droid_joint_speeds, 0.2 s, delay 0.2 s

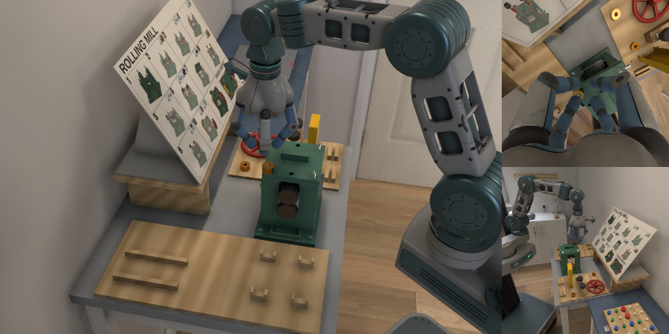R joints -90 77 22 85 0 73 143, 463 264 208, -1 0 -100, -63 -78 0, 30, tips 0 -24 157, 25 0 158, 0 25 157, -24 0 158. Torso joints 592. Base. Camera -187 835 849, 60 -49 -63, -63 -77 0

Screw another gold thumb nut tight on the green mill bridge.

[0.34, -0.20, 0.11, -0.14, -0.05, -0.05, -1.96, 0.81, 0.000, 0.000, 0.000, 0.000, 0.000, 0.000, 0.000, 0.000, 0.000, 0.000, 0.000, 0.000, 0.000, 0.000, 0.000, 0.00]
